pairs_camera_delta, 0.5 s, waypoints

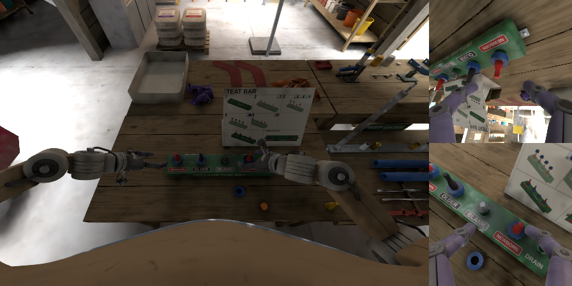R 136 59 633, -36 -3 93, 83 -46 31, 73, tips 0 -45 146, 0 45 147. L -224 62 626, 44 2 90, -83 -36 42, 66, tips 0 41 146, 0 -41 146. Base. Head 0 57. Camera 738, 0 -54 -84

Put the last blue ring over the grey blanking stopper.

R: position x=-2 y=-1 z=+1 rotation rx=+0.0 ry=+0.2 rz=+0.0 grip=+1 thumb thumb_x=+0 thumb_y=+0 thumb_z=+0 index index_x=+0 index_y=+1 index_z=+0 | L: position x=-2 y=+0 z=+1 rotation rx=+0.0 ry=+0.1 rz=-0.1 grip=+1 thumb thumb_x=+0 thumb_y=+0 thumb_z=+0 index index_x=+0 index_y=+0 index_z=+0 | base forward=+3 left=+59 turn_left=+0.3
